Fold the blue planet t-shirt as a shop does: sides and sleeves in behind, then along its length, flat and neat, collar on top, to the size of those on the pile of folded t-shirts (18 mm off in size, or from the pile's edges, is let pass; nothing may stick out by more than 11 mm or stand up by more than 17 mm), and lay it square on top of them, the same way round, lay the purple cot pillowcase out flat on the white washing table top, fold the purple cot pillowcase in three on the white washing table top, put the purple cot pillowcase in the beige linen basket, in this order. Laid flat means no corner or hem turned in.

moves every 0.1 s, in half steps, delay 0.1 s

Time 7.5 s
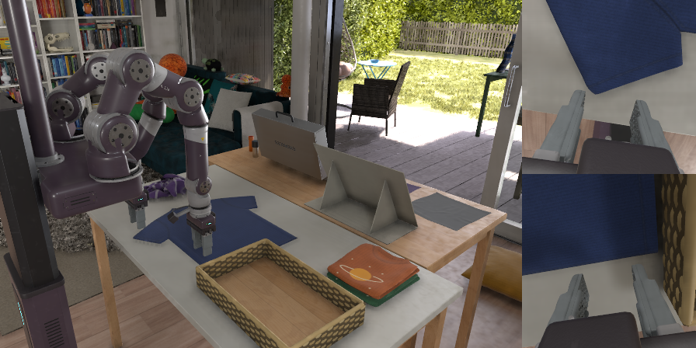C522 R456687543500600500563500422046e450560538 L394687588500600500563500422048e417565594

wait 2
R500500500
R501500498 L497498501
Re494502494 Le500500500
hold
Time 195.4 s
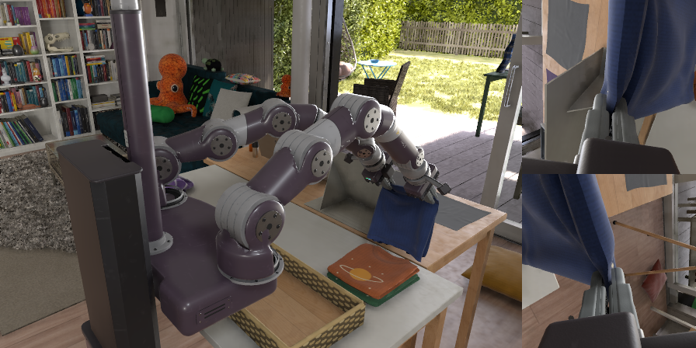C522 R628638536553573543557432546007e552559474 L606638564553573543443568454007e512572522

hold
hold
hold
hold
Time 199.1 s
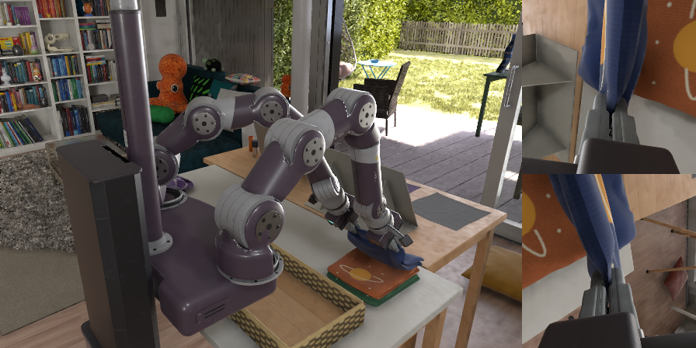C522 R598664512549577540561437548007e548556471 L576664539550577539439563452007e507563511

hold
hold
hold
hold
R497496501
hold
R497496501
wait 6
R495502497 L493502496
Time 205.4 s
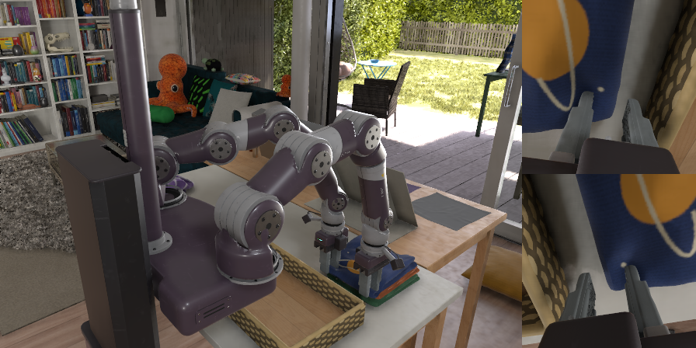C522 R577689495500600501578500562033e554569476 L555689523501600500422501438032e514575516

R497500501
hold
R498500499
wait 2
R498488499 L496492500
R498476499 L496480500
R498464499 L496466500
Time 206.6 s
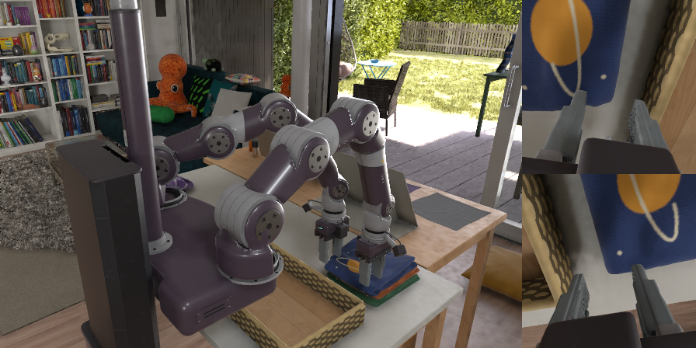C522 R577678495500600500578500562059e551561474 L555678523501600500422500438058e512568515

R528452508500500500515 L512454526499500502516
R537456509 L517456537
R543458510500500500513 L519458545500500500512
R546464513 L518464547
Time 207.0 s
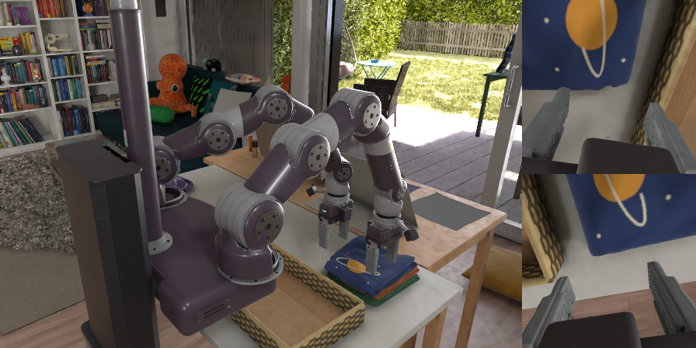C522 R585668497500600500578500563088e551556471 L558668530500600499422500438088e510563518

R547470511500500500506 L517470544502500501506
R538478507 L516478538
R529484506 L511486528
L503494514
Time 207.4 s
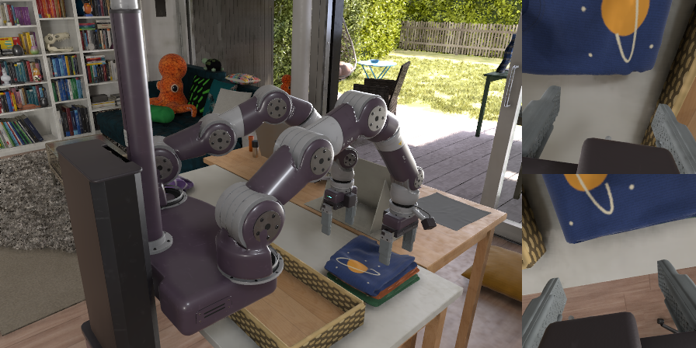C522 R594663499499600500578500563094e553557470 L562662539499600500422499438094e509564523

R502496501 L500496504
hold
hold
R488500497498500499492 L492502490501500498492
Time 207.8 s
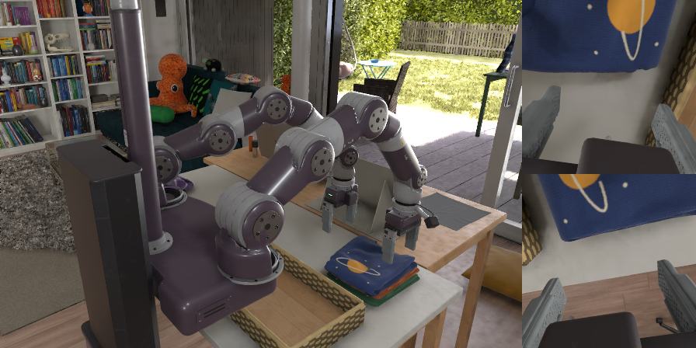C522 R596662499500600500578500563094e554557470 L563662540499600500422500438094e509565524

R476504492500500500477 L484504480499498497477
R464506489501498498500 L477508469
R455512486500498500482 L472512461500498500482
R451516484500498500500 L470516458
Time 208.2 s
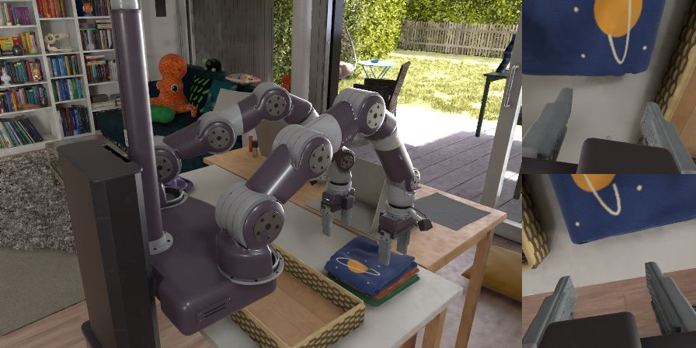C522 R589664497500600500577500563053e552555470 L559664534501600500423501437053e508561521

R451522484500496500481 L471522456499496502481
R455526486 L473528460
R461530487500498500481 L475530465500498500481
R465532488500496500500 L479530470500496500500
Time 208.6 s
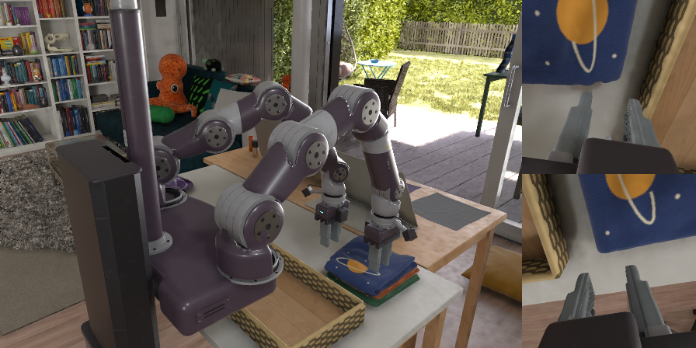C522 R580669494500600500576500565020e550554470 L554669526500600500424500435019e509560517

R469534490500496500493 L483534475500496500493
R472538492 L486538477
R478540493500500500494 L488542481500500500494
R483546494 L491548487
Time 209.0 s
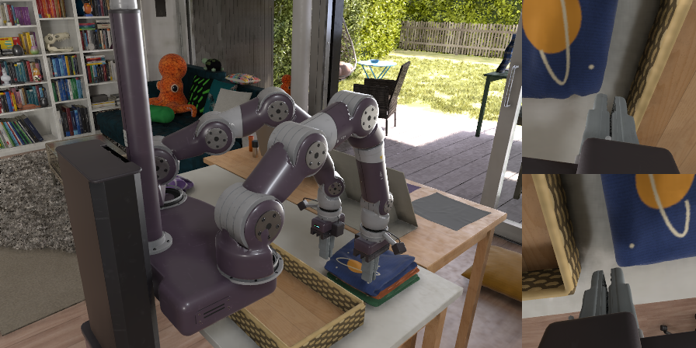C522 R574678492500600500575500566000e550557472 L551678520500600500425500434000e511563514

R487550494 L494548491
R492546497 L494544494
R497540501 L497538498
R497530501 L496530500
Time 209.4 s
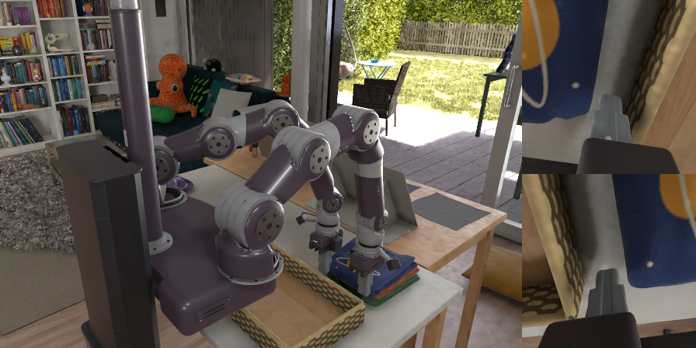C522 R572689491500600500575500566000e552565475 L550688519500600500425500434000e514571513

R498520499 L497520501
R498510499 L497508501
L497500501
hold
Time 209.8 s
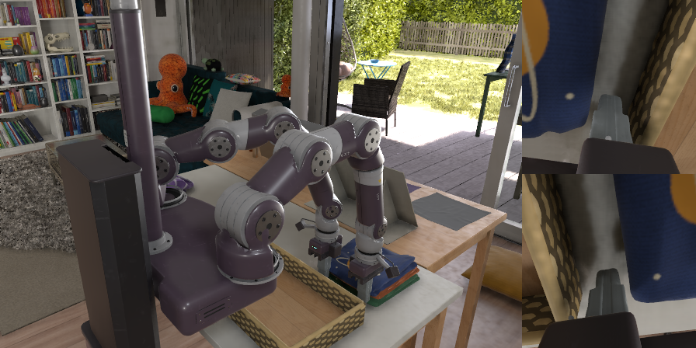C522 R573693491500600500575500566000e554570476 L550692519500600500425500434000e515576514

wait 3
L500498500
hold
hold
R497498501 L499498502
R499498502 L501498503
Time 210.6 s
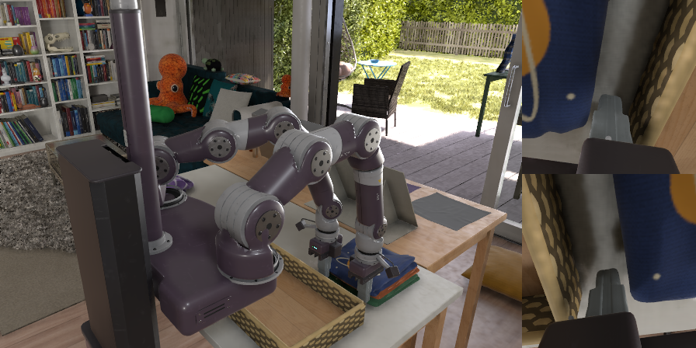C522 R573693491500600500575500566000e554570476 L550692519500600500425500434000e515576514

R501498503 L502498504
R502498504 L502500504
R504498505 L502500504
R504498505 L504498505
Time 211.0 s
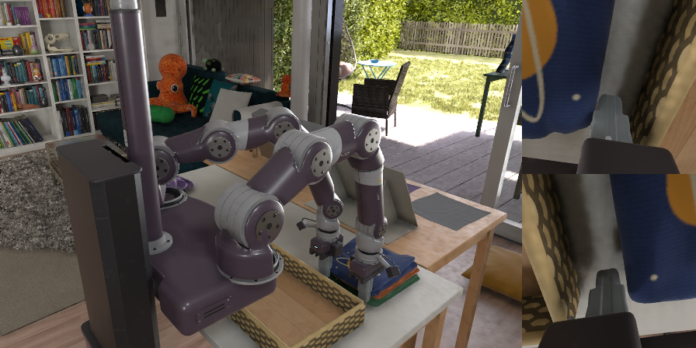C522 R573693492500600500575500566000e554571476 L551692520500600500425500434000e515576514

R502498504 L504498505
R502498504 L504498505
R504498505 L503498507
R504498505 L503498507
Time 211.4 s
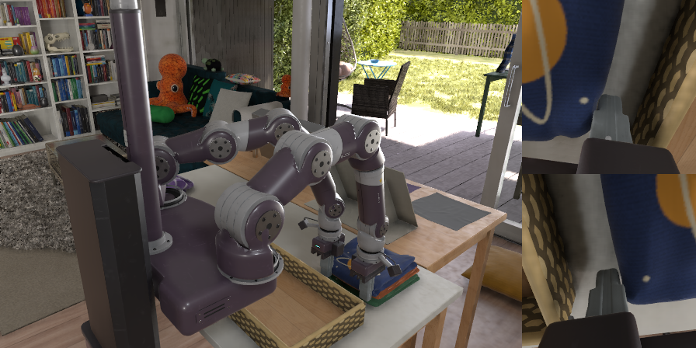C522 R574693493500600500575500566000e554571476 L552692521500600500425500434000e515577515

R502498504 L504498505
R502498504 L504498505
R501498503 L502498504
R501498503 L501498503
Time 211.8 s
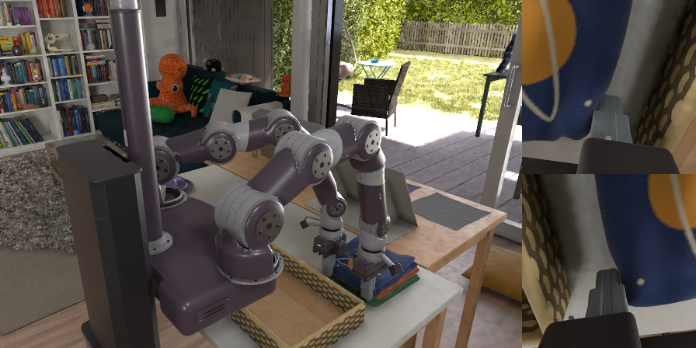C522 R576693494500600500575500566000e554572476 L554692522500600500425500434000e515578515

hold
hold
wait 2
R496496500
R488494493 L490496494
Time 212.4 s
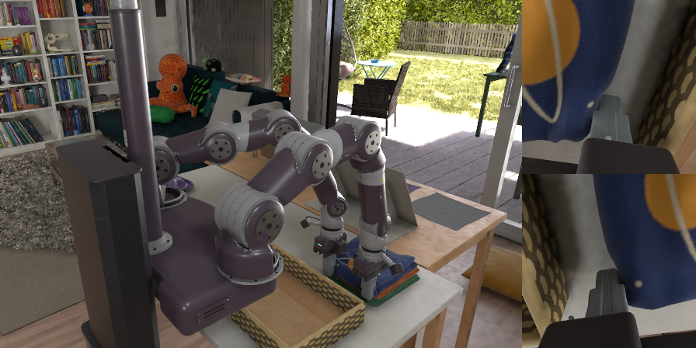C522 R576693494500600500575500566000e554572476 L554692522500600500425500434000e515578516

R482488487500500500510 L482490487500500500510
R485476486500500500508 L483476489500500500508
R495462492500500500511 L488464497500500500507
R502448497 L492448505
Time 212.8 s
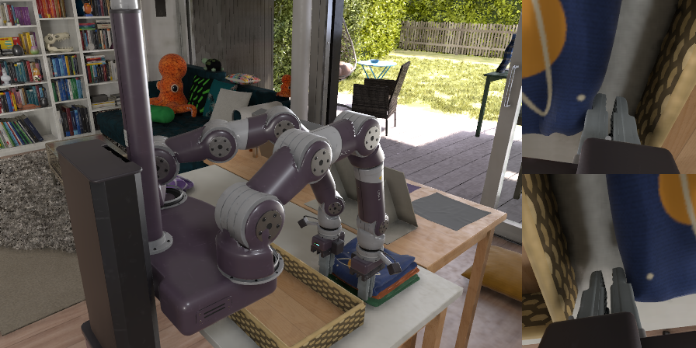C522 R574690492500600500575500566006e553568475 L552690520500600500425500434006e514575514

R506438499499500502514 L495438508500500500514
R510442499 L498444511
R513452501500500500515 L501454513500500500515
R521458508 L507458519
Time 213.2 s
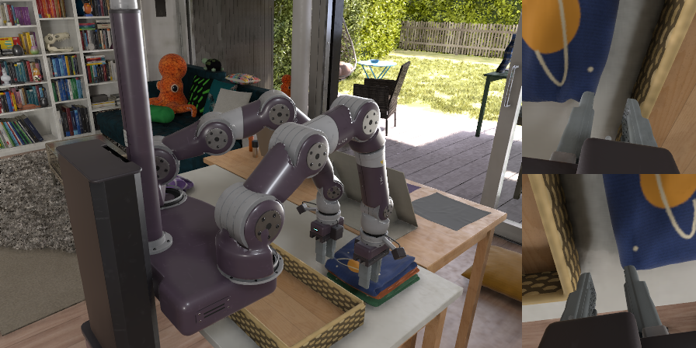C522 R575678491500600500575500566031e551559472 L551678522500600500425501434031e511565515

R529460514498500499515 L513462525499500502515
R537464521 L520466532
R542468527500500500515 L527468540500500500515
R549470531 L531472545
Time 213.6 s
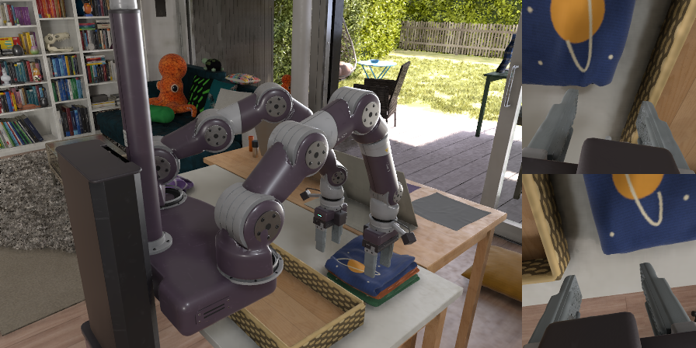C522 R582670494500600500575500566061e550555470 L554670527500600500425500434061e509561518

R554474534500500500512 L535474550500500500512
R554480534 L536480551
R553486533500500500506 L536486548501500498506
R541492528 L529490537
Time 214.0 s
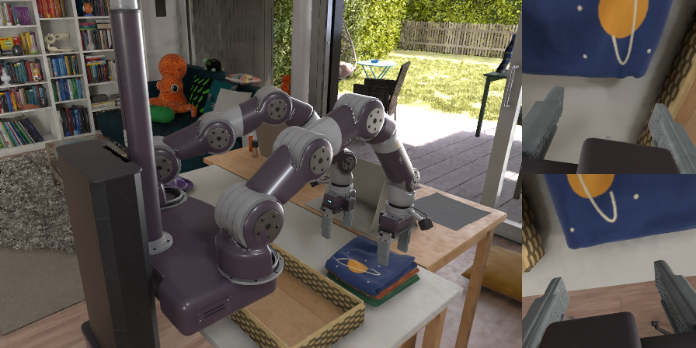C522 R595664503499600500575501566094e555561472 L563664539499600500425499434094e510567524

R528496520501500498500 L518494528
R514496508 L508498514
R502496501
hold
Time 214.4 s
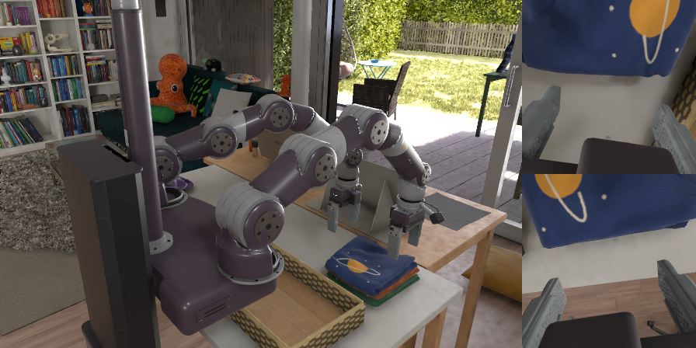C522 R601664506499600500575501566094e556565473 L567663545500600500425500434093e510571526

R497498501
L499498502500498500497
L500500504501494498500
L499500506500488496494
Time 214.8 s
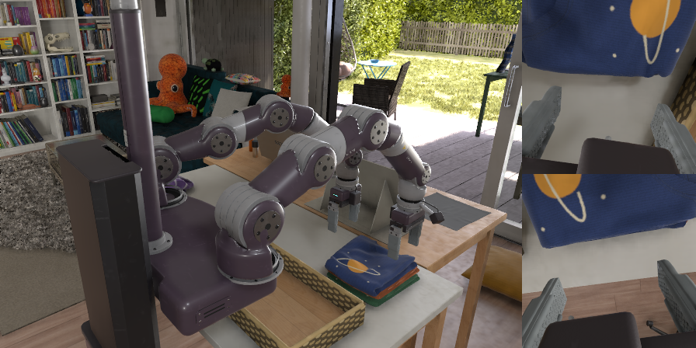C522 R601664506500600500575500566094e556565473 L567663545500600500425500433091e510571526

R497496498 L499502509500482493500
L499504513500478493493
R497496498 L499506516501474491500
R498496496 L501508517501470491492
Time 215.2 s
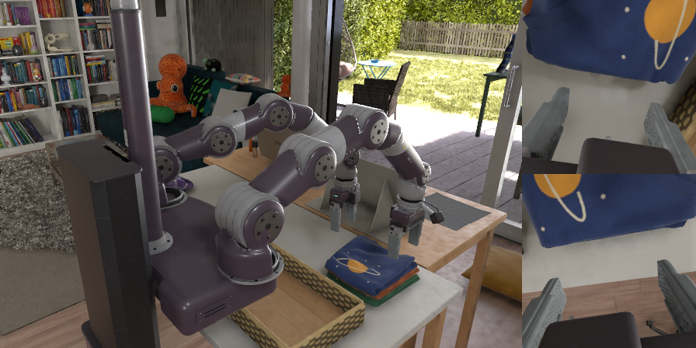C522 R601663506500600500575500566094e556565473 L568664547504600501435503424078e510570528

R496496495 L501508517501468491500
L501508517502468489493
R496498495 L503508518502470489500
R496496495 L503508518502470489493
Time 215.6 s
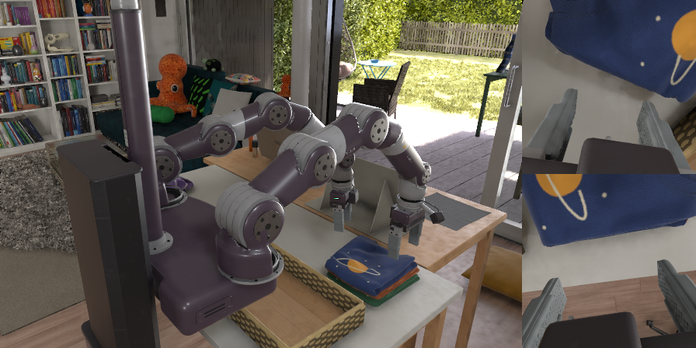C522 R601663506500600500575500566094e556564472 L568667551511599503455508411063e509570529

R496496495 L502508515502468489500
R496496495 L502508515501468491492
L502510515501470491500
R495496497 L505512515502470489493
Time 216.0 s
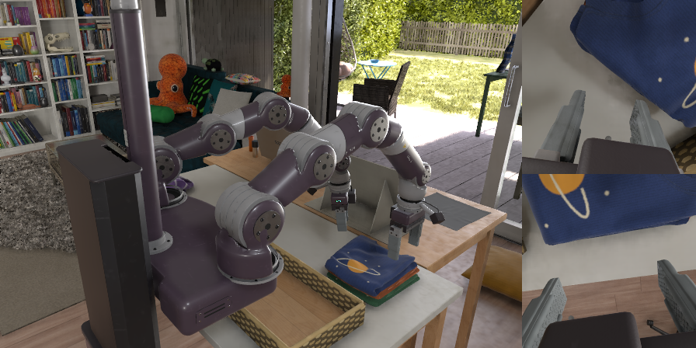C522 R601663505500600500575500566094e556563472 L570669555518598508481511402047e509571531

R496496495 L505510515502470489500
R496496495 L505510515502470489493
R496496495 L508510514500470488500
R496496495 L509510513497470486493
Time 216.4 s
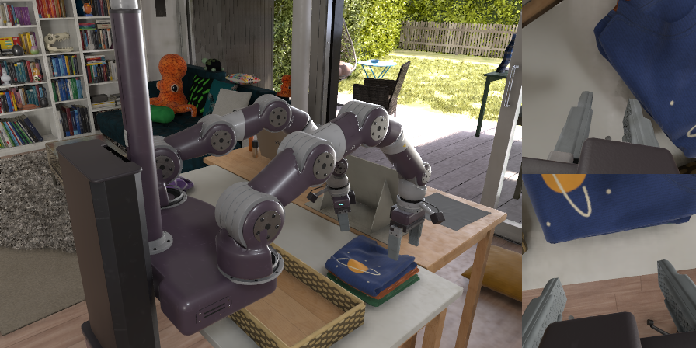C522 R600662504500600500575500566094e556562472 L571672558522597513502512401033e509572531

R496496495 L508510514496472483500
R494496494 L508512514496472483494
R494494494 L508510514496472483500
R496494495 L509510513496472483493
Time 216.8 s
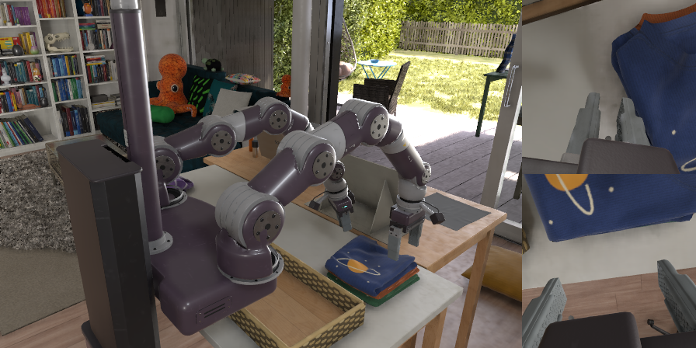C522 R600662503500600500575500566094e555561471 L574675561530594516526508404020e509574533

R496496495 L509512513496472483500
R494496494 L509514513496472483495
R494496494 L509514513496472483500
R494496494 L506518513498472485493
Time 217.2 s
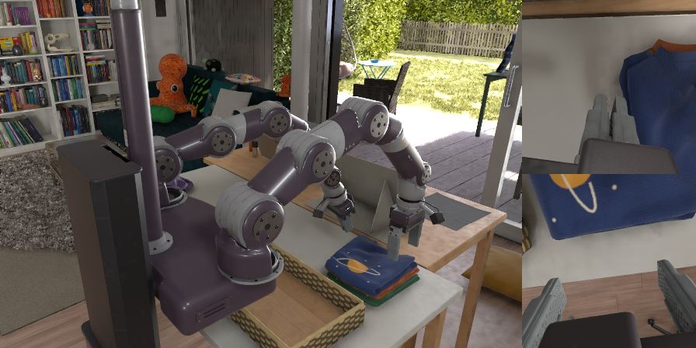C522 R599661502500600500575500566094e555560470 L577678565538590521549499413007e509578534

R493496493 L504522509497472486500
R493496493 L503522507495472485500
R492498495 L502528504497482489500
R492500495 L502534501
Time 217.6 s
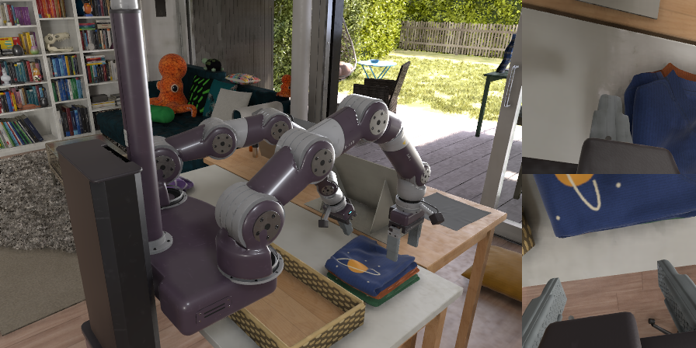C522 R598661500500600500575500566094e555559470 L578683567542587526564491424000e510582534

R493498496 L499532502
R495498497 L497526501
hold
L497502498
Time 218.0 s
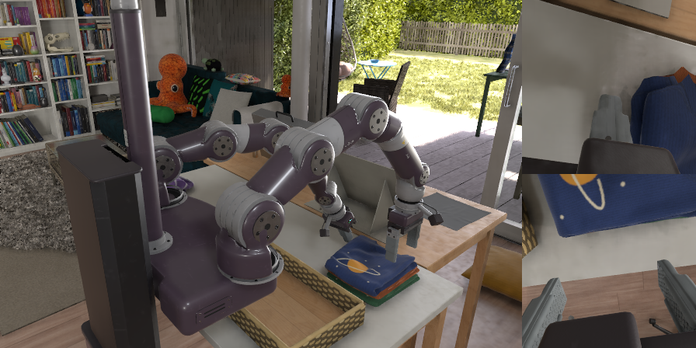C522 R597661500500600500575500566094e554558469 L579690568543586526566490425000e510589534

hold
hold
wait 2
L495498497
hold
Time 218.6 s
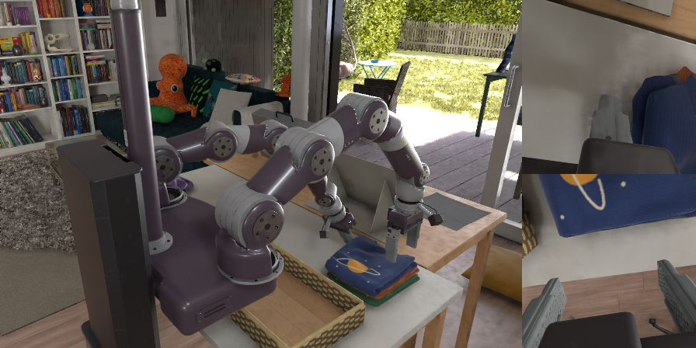C522 R597661500500600500575500566094e554558469 L579691568543586527566490425000e510590534

L495498497
hold
hold
L498498496
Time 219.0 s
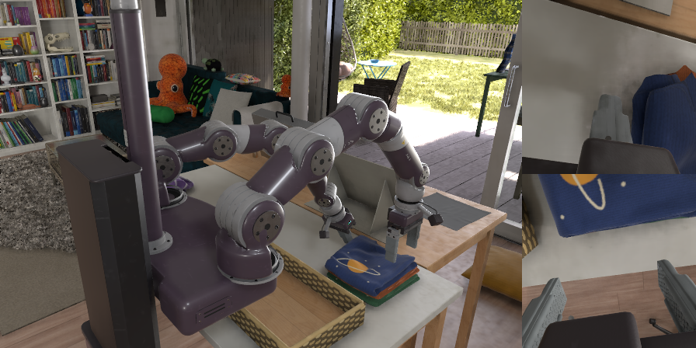C522 R597661500500600500575500566094e554558469 L579691567543586527566490425000e510590534

L499498494
L501498491
L504498490
L505498489
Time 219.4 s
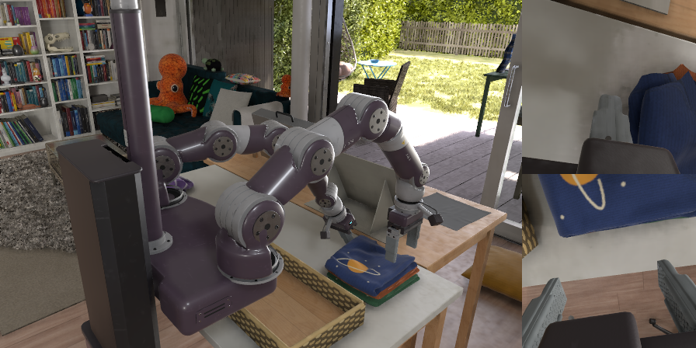C522 R597661500500600500575500566094e554558469 L579691566543586527566490425000e511590533

L505498489
L505498489
L506498487
L506498487
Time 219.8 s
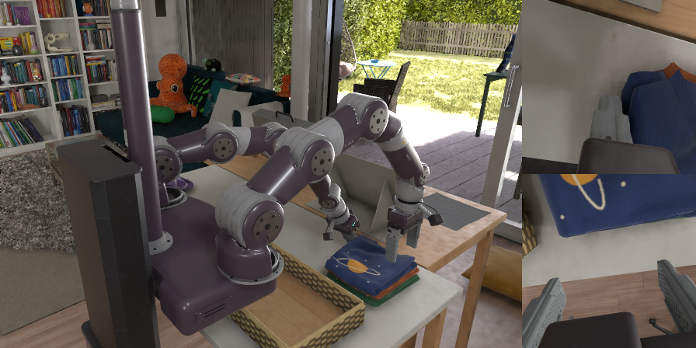C522 R597661500500600500575500566094e554558469 L581691564543586527566490425000e511591532

L506498487
L506498487
L505498489
L505498489
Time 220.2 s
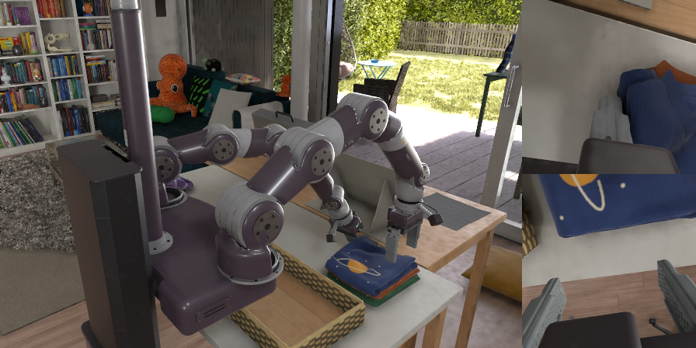C522 R597661500500600500575500566094e554558469 L583691562543586527566490425000e512592530

L505498489
L504498490
L501498494
hold
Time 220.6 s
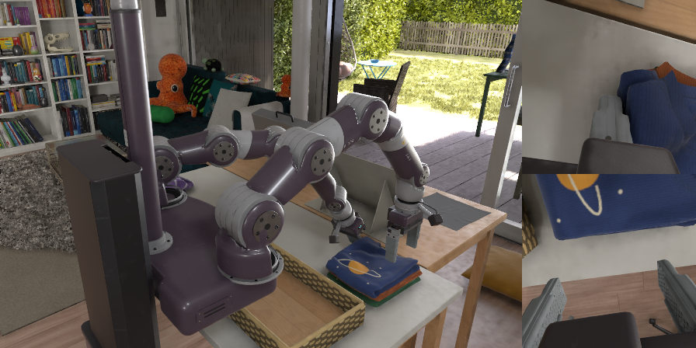C522 R597661500500600500575500566094e554558469 L585691560543586527566490425000e513593528

hold
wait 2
L493498500
L490498505
L486498510
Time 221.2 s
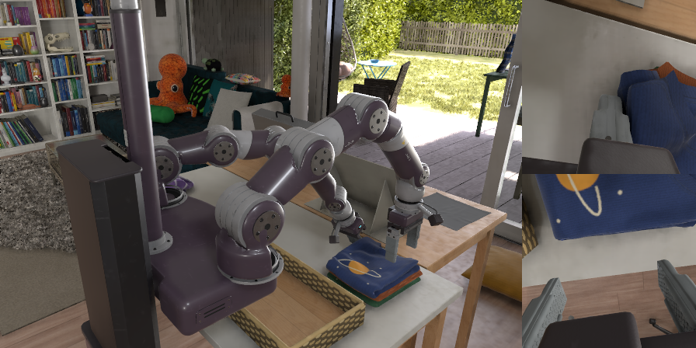C522 R597661500500600500575500566094e554558469 L585691560543586527566490425000e513593528

L484498511
L482496514
L479496518
L480498516
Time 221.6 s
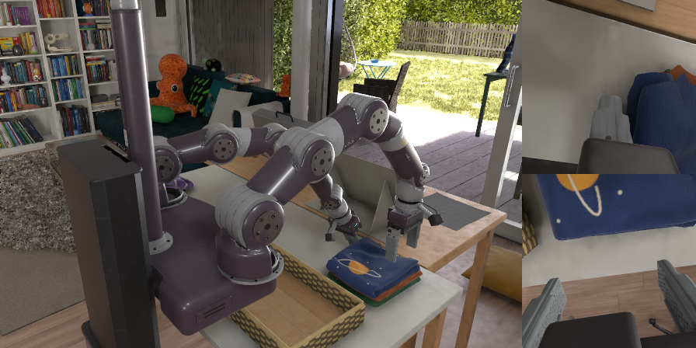C522 R597661500500600500575500566094e554558469 L582690563543586527566490425000e512591530

L483498513
L486496510
L489498507
L492498502
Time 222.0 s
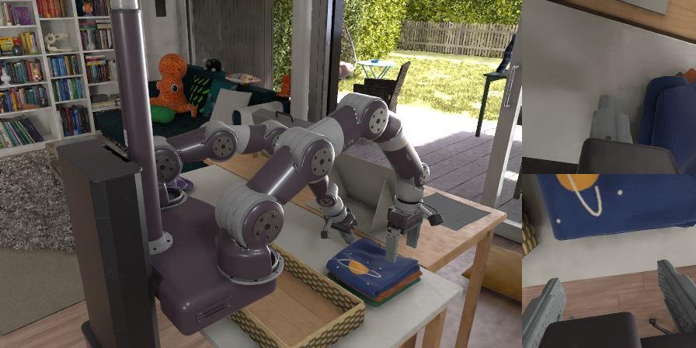C522 R597661500500600500575500566094e554558469 L579690567543586527566490425000e511590533

hold
hold
hold
L494496501497496498500
L493492503492492495510
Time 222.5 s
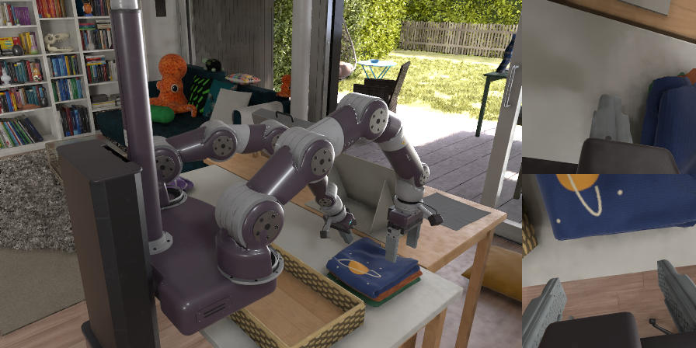C522 R597661500500600500575500566094e554558469 L579690567543586527566490425000e511590533

L492488505490492494508
L493486507488490493500
L491486506486488492504
L492488505486490492500
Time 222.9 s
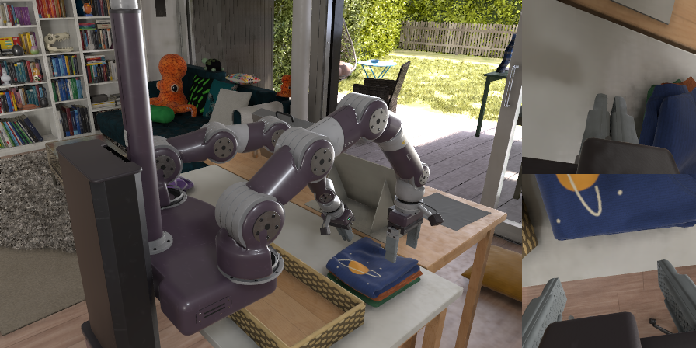C522 R597661500500600500575500566094e554558469 L578688568545586523570482431006e510587536

L494490506485492493500
Re502500501 L496490507484492492504
L497484508480488487500
L496482510479484485505
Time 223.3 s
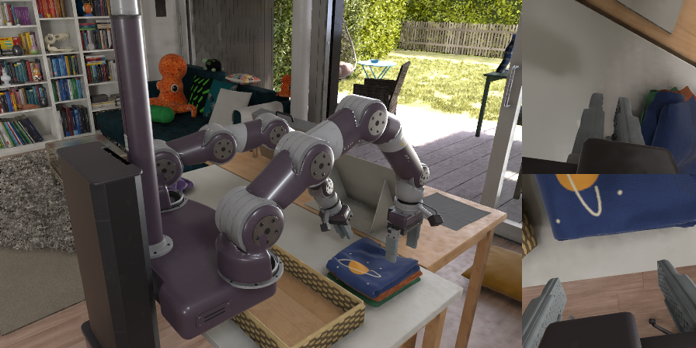C522 R597661500500600500575500566094e554558469 L577687570547586519574472439014e508586538

L491490506478484486500
L494486506480482487504
L496488507480482487500
L497490505480484487505
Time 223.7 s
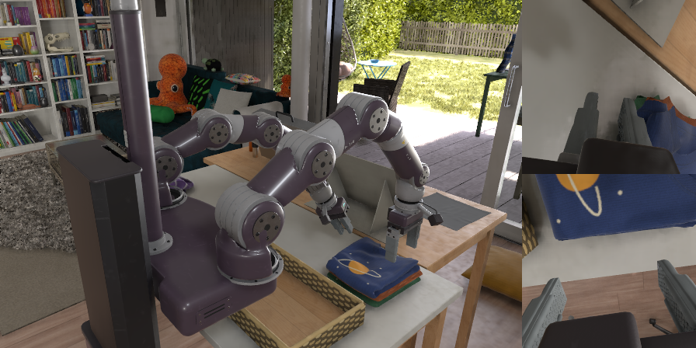C522 R597661500500600500575500566094e554558469 L577684572554583512578456455023e503586541

L495492504480484487500
L497490505480482487504
L498492503480482487500
L499494502480484487504
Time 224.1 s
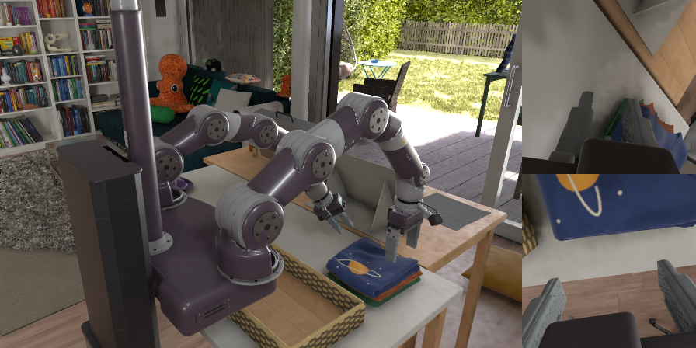C522 R597661500500600500575500566094e554558469 L577682573561579507577442473032e500587543

L497494501480484487500
L497494501480484487504
L498494499482488487500
L499496497485494486500
